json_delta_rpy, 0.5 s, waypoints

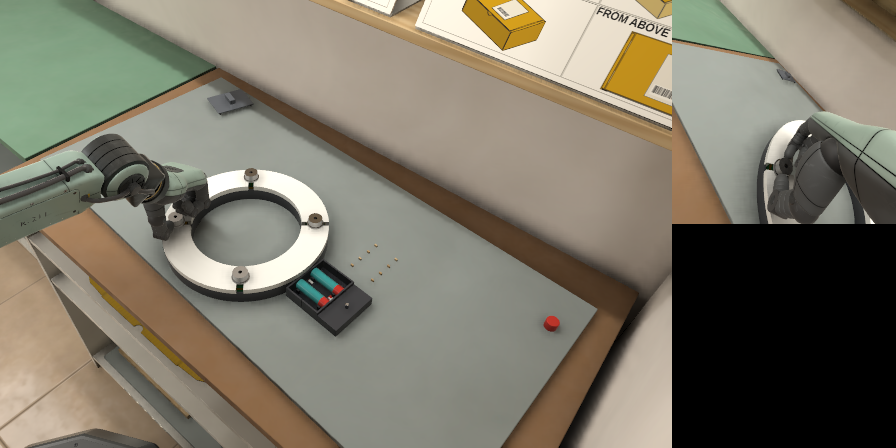R 485 89 808, 0 0 -100, 92 40 0, 16, tips 22 32 129, 23 80 130, 8 52 89, -14 48 79. Base. Camera 168 -549 1510, 53 45 -72, 68 -73 5

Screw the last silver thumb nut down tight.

{"arm": {"position": {"x": 1.3, "y": 1.5, "z": -0.7}, "rotation": {"roll": 0.2, "pitch": -0.1, "yaw": 29.6}, "thumb": {"thumb_x": 0.0, "thumb_y": -0.7, "thumb_z": 0.0}, "middle": {"middle_x": 0.0, "middle_y": 0.0, "middle_z": 0.1}, "ring": {"ring_x": -0.1, "ring_y": 0.5, "ring_z": -0.6}}}
